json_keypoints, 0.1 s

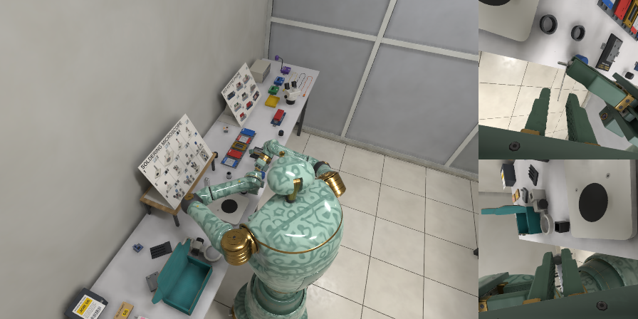R 426 -104 193, -22 81 -55, 39 -44 -81, 10. L 378 -107 206, 35 -44 -82, 53 -63 57, 22. Base. Camera -325 510 1443, 54 -39 -75, -57 -82 1
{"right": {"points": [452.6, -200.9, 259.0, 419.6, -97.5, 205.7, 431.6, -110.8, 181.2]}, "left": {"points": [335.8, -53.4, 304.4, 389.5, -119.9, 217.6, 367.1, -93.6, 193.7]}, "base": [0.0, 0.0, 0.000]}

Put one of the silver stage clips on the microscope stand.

{"right": {"points": [452.4, -200.7, 259.1, 421.6, -99.6, 201.5, 429.5, -108.3, 185.3]}, "left": {"points": [333.9, -29.3, 317.8, 386.3, -95.0, 229.6, 363.8, -68.4, 206.3]}}
